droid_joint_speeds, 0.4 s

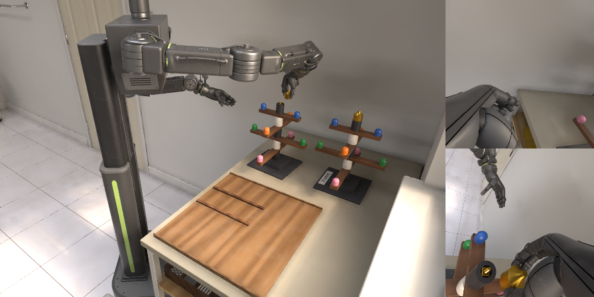R joints 85 9 -88 47 120 -73 -70, 593 20 322, 0 0 -100, -21 98 0, 24, tips 12 20 104, 21 57 105, 6 57 105, -9 35 47, -18 35 43. L joints -40 14 13 135 21 -36 76, 370 260 200, 61 -61 -51, -63 -76 16, 81, tips 13 10 103, 18 -89 104, 3 -90 105, -11 -90 102, -24 -88 86. Torso joints 877. Base. Camera 257 -1151 742, 5 87 -49, 100 -6 -1

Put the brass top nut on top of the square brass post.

[-0.03, 0.25, 0.00, 0.49, -0.05, 0.16, 0.19, 0.89, 0.000, 0.000, 0.000, 0.000, 0.000, 0.000, 0.000, 0.000, 0.000, 0.000, 0.000, 0.000, 0.000, 0.000, 0.000, 0.00, 0.00, 0.00, 0.00, 0.00, 0.00, 0.00, 0.00, 0.000, 0.000, 0.000, 0.000, 0.000, 0.000, 0.000, 0.000, 0.000, 0.000, 0.000, 0.000, 0.000, 0.000, 0.000, 0.000, 0.000, 0.000, 0.000]
